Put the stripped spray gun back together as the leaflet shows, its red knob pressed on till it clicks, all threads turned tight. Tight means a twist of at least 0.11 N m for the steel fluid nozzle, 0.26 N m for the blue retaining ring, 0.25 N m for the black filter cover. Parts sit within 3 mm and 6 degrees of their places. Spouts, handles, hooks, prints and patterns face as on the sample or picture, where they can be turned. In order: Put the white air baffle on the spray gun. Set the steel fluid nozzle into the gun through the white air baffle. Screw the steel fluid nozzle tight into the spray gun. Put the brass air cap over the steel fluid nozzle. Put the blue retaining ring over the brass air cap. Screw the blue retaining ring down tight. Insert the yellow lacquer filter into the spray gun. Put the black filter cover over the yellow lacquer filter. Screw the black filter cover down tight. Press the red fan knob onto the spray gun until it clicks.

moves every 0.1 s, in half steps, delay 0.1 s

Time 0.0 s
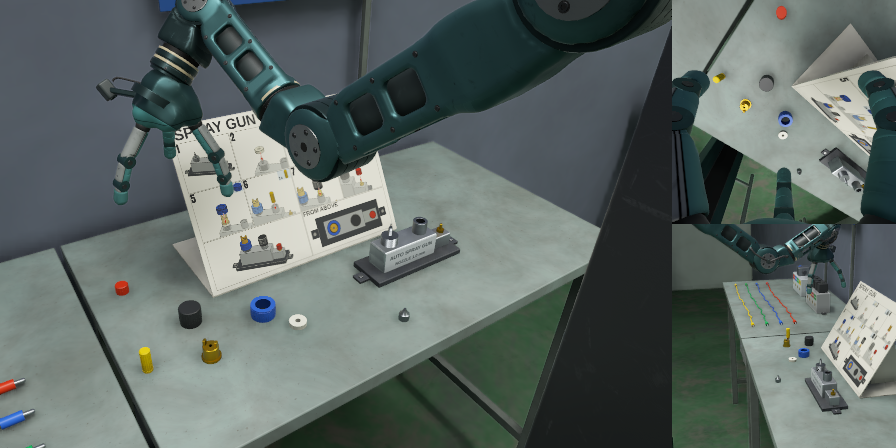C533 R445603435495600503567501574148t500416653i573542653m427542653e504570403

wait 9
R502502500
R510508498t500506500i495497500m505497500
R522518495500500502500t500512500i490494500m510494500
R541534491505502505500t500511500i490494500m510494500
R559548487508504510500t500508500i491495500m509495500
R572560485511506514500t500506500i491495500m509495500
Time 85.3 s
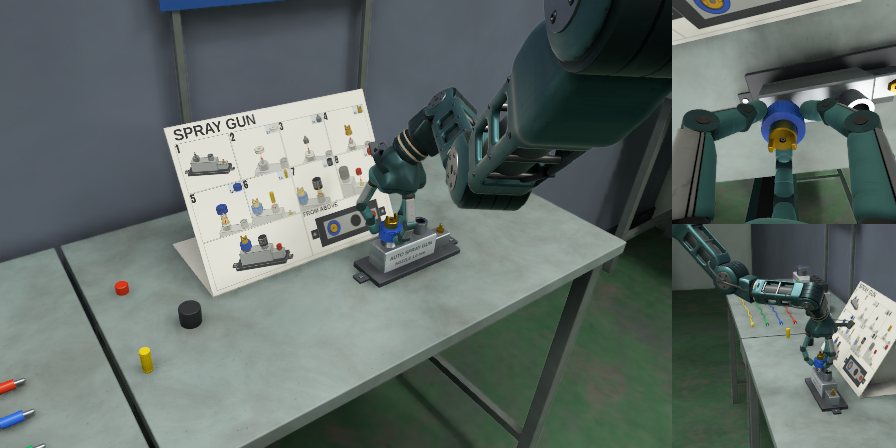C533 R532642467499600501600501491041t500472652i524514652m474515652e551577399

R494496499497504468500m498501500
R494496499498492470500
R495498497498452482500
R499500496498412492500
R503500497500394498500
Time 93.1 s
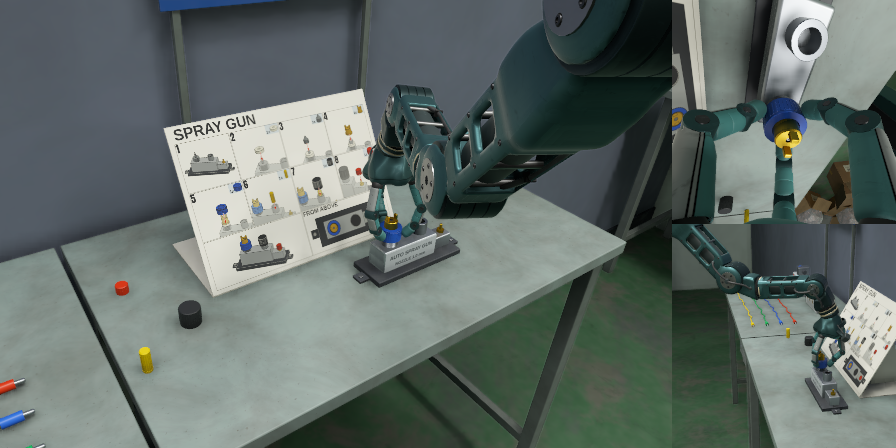C533 R532642467507598481534480408040t500472653i525514653m476514652e543579396

R497500497500412500500t500496500i504502500m497502500
R500500498500396502500
R500498498500392500500
R500500498500392500500
R500500498500392500500
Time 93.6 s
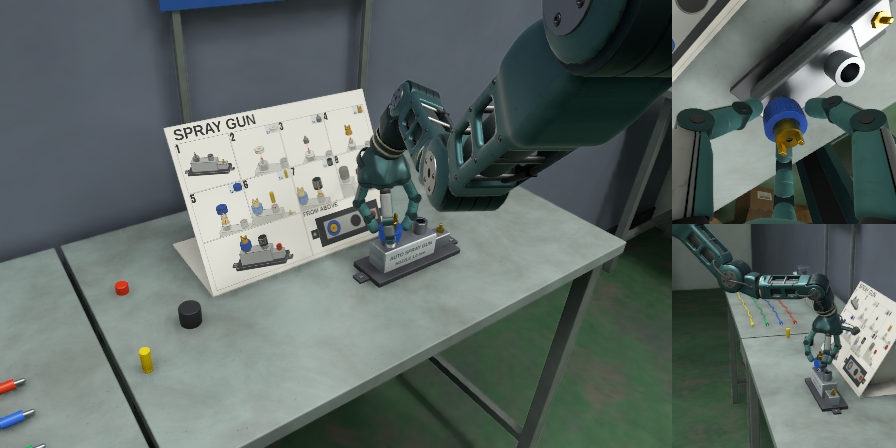C533 R532642466519598491587479456048t500467653i528516653m473516652e544577398

R500500498500394500500
R502500498498392500500m499500500
R502500498498392500500
R502498498500392500500
R502500498500394500500
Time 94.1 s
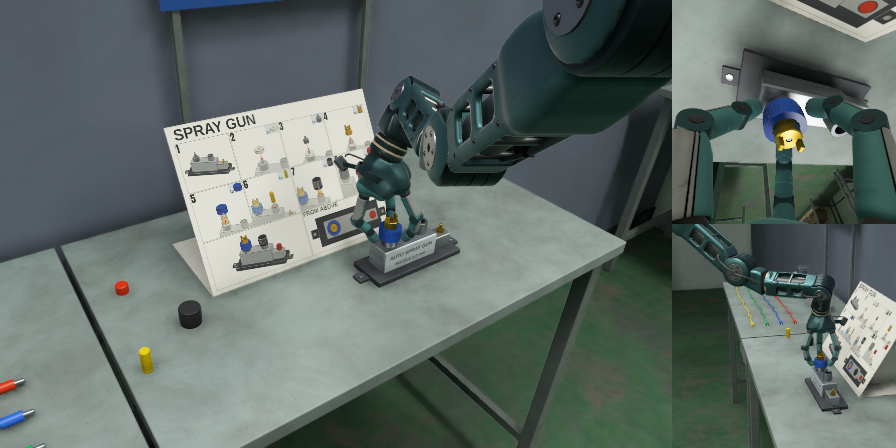C533 R532642466518598510585479548049t500467653i529516653m472516653e544571404

R502498500500392500500
R502500500500394500500
R502500500500392500500
R502500500498392500500
R500498500500392500500
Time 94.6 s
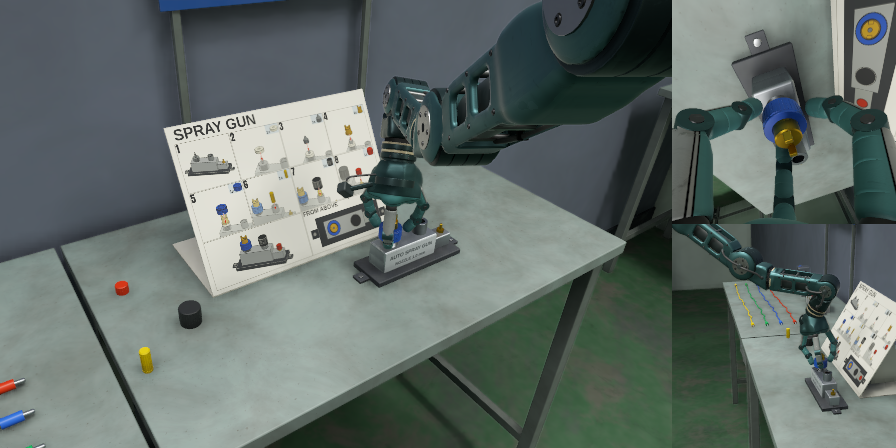C533 R532642466502598521509478597049t500467653i529516653m472516653e542567407

R500498502500392500500
R500502500500392498500
R500500502500394498500
R500500500500394500500
R500500502500392500500
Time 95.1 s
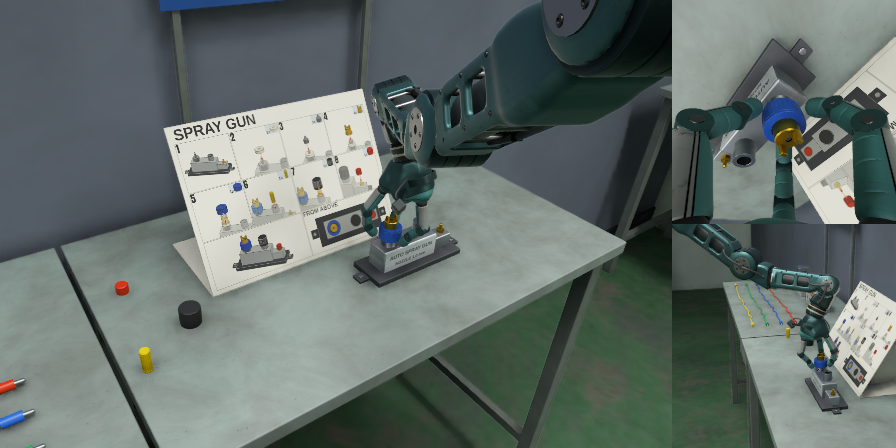C533 R532642466484598513424479562049t500467653i529516653m472516653e539568406

R500500502500392500500
R500500502500392500500
R498500502502392500500
R498500500502394500500
R498500500500394500500
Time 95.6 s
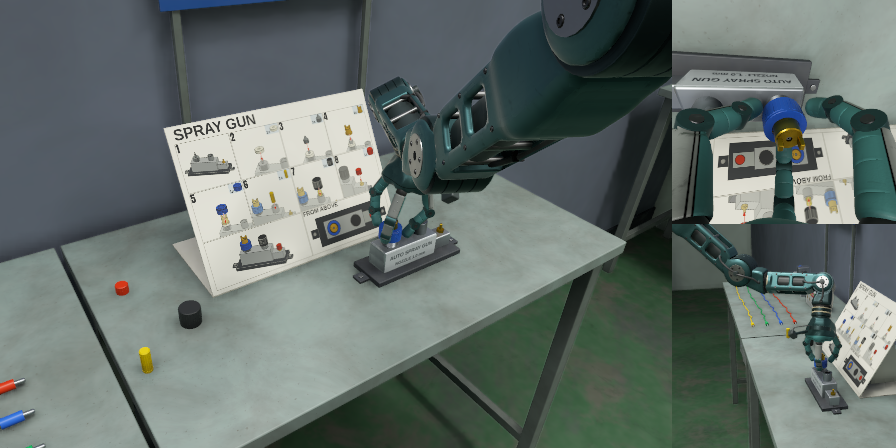C533 R532642467480598494407479471049t500467653i529516653m472516653e539574401

R498500502500392500500
R498500500500392500500
R498500500500394500500
R500500500502402500500
R500500500502440500500
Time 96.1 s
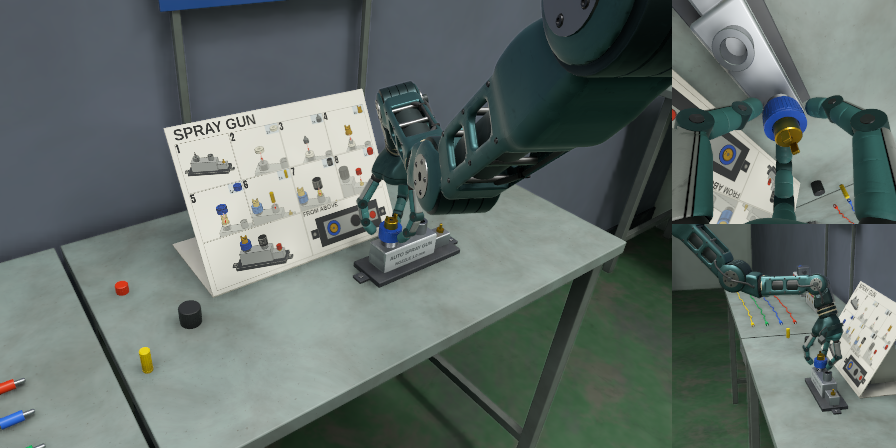C533 R532642467494598479471478407049t500467653i529516653m472516653e541578397

R500500500500478500500
hold
hold
R502500500500504500500t500504500i497498500m503498500
R502500500500506500500t500506500i495497500m505497500
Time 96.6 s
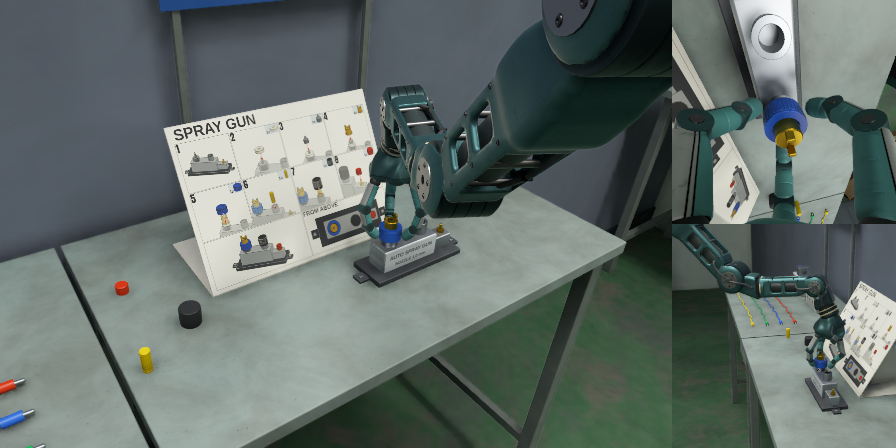C533 R532642467500598479497479402049t500467653i529516653m472516653e542578396

R502500498500514500500
R500500498500528500500t500506500i495497500m505497500
R502500498500558500500t500501500i495497500m505497500
R502500498500588500500t500503499i497498499m502499499
R502500498500604500500t500507497i492495496m507496496
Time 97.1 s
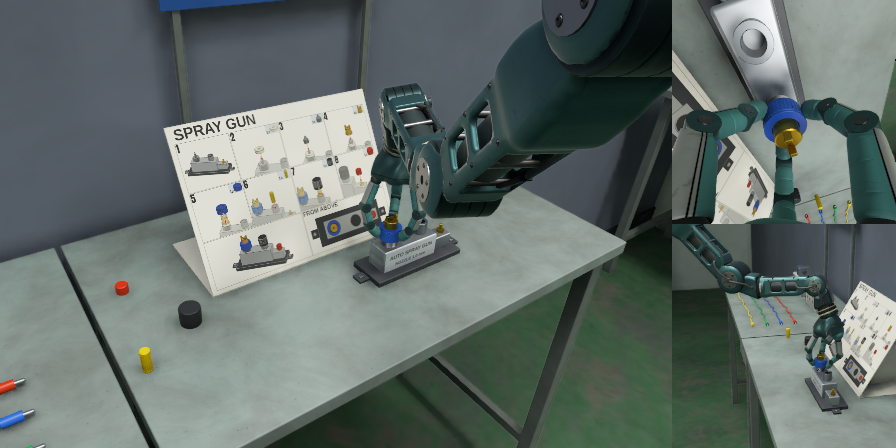C533 R532642467494598480474479406038t500472653i524514653m477514653e541578396

R502500498500608500500t500512495i488493494m512493494
R502500498500608500500t500513495i486492494m514492494
R500500498500606500500i487492494
R499498496500606500500
R499498496500606500500
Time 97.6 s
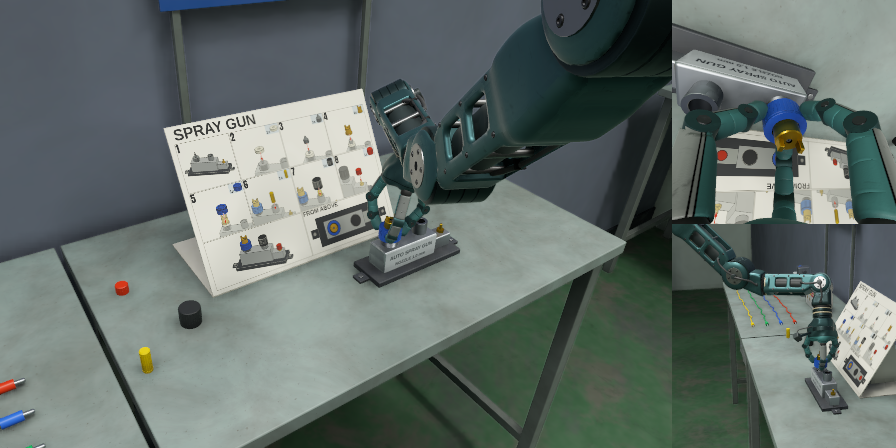C533 R532642466480598493408479467036t500473652i523513652m477513652e539575400

R499500496498608500500
R497498497498606500500
R497498497500606500500
R497498497500606500500
R498498498500606500500
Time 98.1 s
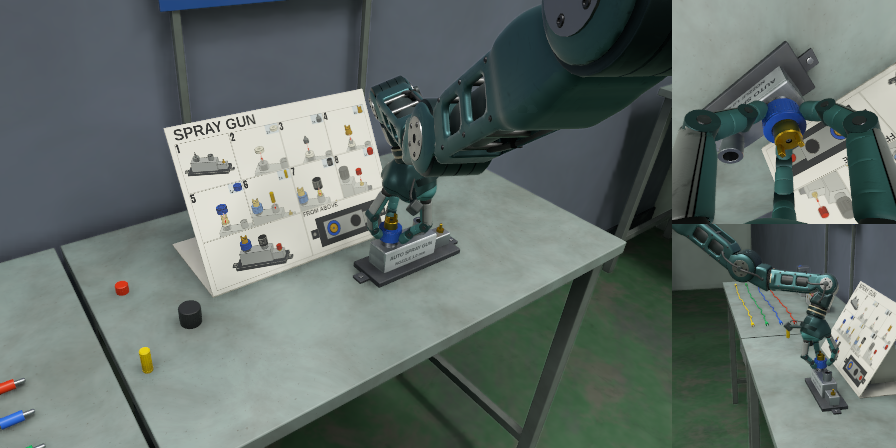C533 R532642466483598512420479557036t500473652i522513652m477513652e539569405

R498498498500608502500
R496498499500606502500
R496498499500606502500
R496498501500606500500
R496498501500608500500
